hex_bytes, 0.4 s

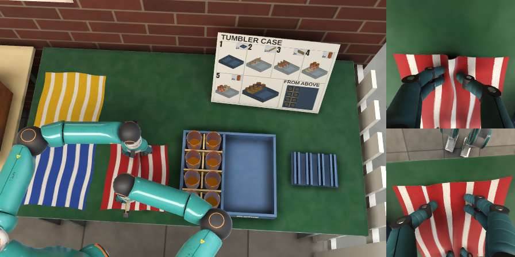R -222 1434 247, -2 100 0, -100 -2 6, 50, tips 0 -34 145, 12 33 147, -12 33 146. L -220 1444 420, -3 100 1, 100 3 -6, 20, tips 0 19 145, 12 -18 146, -12 -18 146. Base. Camera 1461, -1 94 34, 100 1 0

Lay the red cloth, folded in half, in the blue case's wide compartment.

8017EC840800800800997800800800800800800800800800800800800800800800D54800800800800800800800800800800800800
